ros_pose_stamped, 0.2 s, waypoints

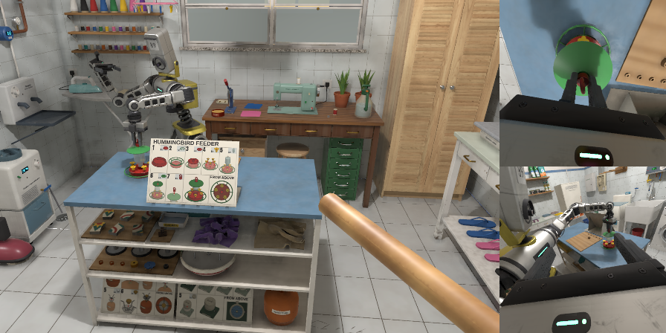R 367 -153 446, -22 97 -7, 97 23 6, 110. L 437 494 173, 1 -1 -100, -72 70 -1, 20. Base. Camera 952 2350 880, -50 -76 -42, -84 55 0
right_pose: {position: {x: 0.3673, y: -0.1533, z: 0.4462}, orientation: {x: -0.438, y: -0.586, z: -0.442, w: 0.520}}
right_gripper: {position: 0.1100}
left_pose: {position: {x: 0.4372, y: 0.4936, z: 0.1731}, orientation: {x: -0.389, y: 0.921, z: -0.005, w: 0.001}}
left_gripper: {position: 0.0205}
base: {forward: 0.0000, left: 0.0000, turn_left: 0.000}

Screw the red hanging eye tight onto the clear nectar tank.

right_pose: {position: {x: 0.3673, y: -0.1531, z: 0.4458}, orientation: {x: -0.437, y: -0.586, z: -0.442, w: 0.520}}
left_pose: {position: {x: 0.4373, y: 0.4938, z: 0.1730}, orientation: {x: -0.390, y: 0.921, z: -0.003, w: -0.001}}
left_gripper: {position: 0.0375}
